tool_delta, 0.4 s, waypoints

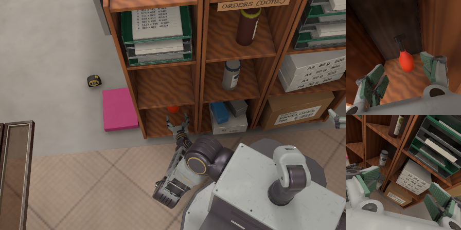R 565 1143 581, -29 46 84, 89 -18 41, 112. L -56 1790 853, -18 36 92, 98 1 19, 88. Camera 2007, -4 90 44, 100 4 0

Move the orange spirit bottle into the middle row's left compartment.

R500500500500500500500 L509501576491504503500
